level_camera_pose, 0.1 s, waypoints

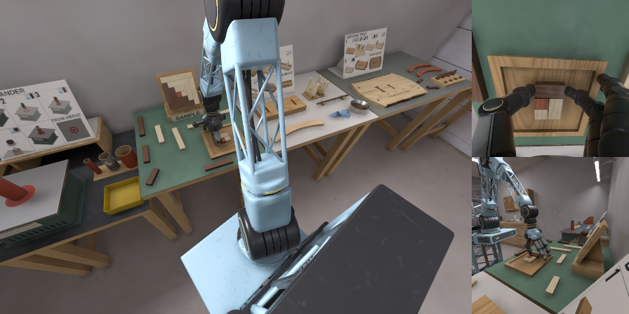R -114 709 681, -1 100 5, -39 -5 92, 54, tips 0 -40 176, 30 94 176, 0 37 178, -30 103 173. Base. Camera 748, 0 79 61, 100 0 0
R472677420499600505461495592054t500500500i500500500m500500500r500500500 B500500500

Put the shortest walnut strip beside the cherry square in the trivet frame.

R472678420499600505461495592039t500512498m500483496r500505497
